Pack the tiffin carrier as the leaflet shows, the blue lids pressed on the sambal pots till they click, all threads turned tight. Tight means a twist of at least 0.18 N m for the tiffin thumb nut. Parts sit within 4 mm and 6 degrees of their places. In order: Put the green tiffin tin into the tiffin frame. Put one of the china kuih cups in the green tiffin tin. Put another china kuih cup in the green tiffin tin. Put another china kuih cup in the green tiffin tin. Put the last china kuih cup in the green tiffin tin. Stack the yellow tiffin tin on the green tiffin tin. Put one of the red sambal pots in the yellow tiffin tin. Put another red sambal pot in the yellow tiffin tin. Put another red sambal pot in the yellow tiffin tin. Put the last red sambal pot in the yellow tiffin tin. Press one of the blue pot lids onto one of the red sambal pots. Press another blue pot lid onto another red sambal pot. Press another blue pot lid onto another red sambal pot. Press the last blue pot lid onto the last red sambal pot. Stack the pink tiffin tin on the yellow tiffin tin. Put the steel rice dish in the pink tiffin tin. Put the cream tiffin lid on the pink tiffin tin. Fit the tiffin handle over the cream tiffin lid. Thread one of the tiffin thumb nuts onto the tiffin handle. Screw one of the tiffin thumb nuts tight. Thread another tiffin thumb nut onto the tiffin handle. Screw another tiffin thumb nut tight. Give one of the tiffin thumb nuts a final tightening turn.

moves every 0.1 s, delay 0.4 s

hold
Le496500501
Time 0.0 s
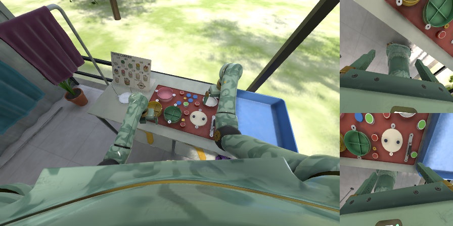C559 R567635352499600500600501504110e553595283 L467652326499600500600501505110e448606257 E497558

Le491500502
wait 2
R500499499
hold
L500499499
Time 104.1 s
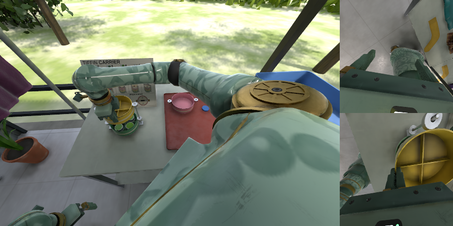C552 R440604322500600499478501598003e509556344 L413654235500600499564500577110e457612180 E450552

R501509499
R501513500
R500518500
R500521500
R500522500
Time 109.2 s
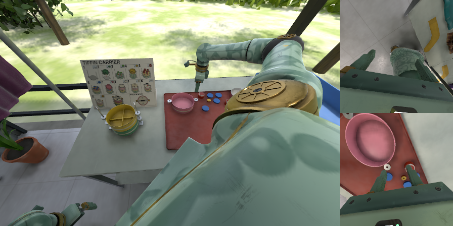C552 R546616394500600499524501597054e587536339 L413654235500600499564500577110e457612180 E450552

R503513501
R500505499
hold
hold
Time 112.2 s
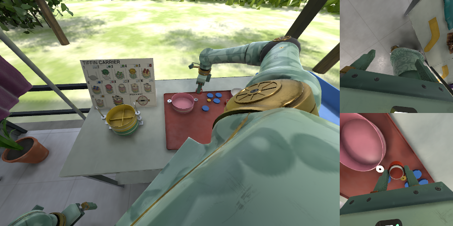C552 R548620394500600499540501592043e586537340 L413654235500600499564500577110e457612180 E450552

R457485467
R457486467
R457486467
R457487467
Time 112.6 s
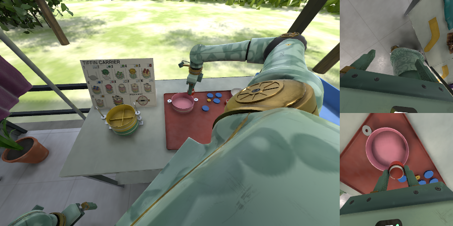C552 R531611381500600500540500592043e587534339 L413654235500600499564500577110e457612181 E450552

R457487466e475513513
R458488466
R458488468
R457489468
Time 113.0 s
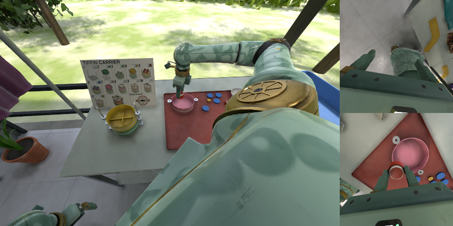C552 R513605367500600500540500592043e582539342 L413654235500600499564500577110e457612180 E450552

R457489468
R456490468
R455491469
R455493471
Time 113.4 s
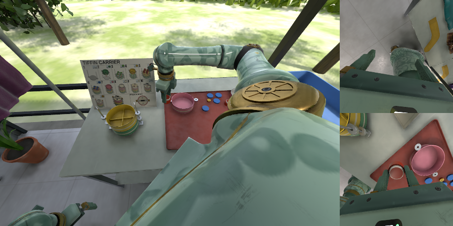C552 R495600353500600500540500592043e569545348 L413654235500600499564500577110e457612180 E450552

R454495473
R453499476
R457505485
R463511494
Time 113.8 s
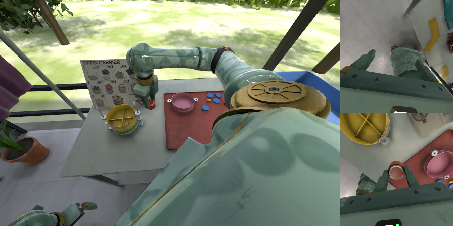C552 R476596340501600500540500592043e549549353 L413654235500600499564500577110e457612180 E450552

R467518502
R470523506
R480524506
R491520504
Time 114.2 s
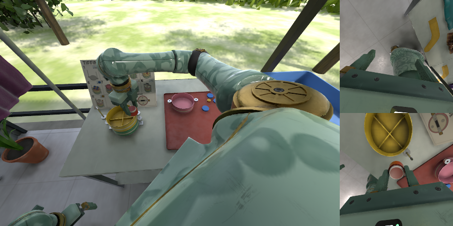C552 R457597331501600499540500592043e527550352 L413654235500600499564500577110e457612181 E450552

R498512503
hold
hold
hold
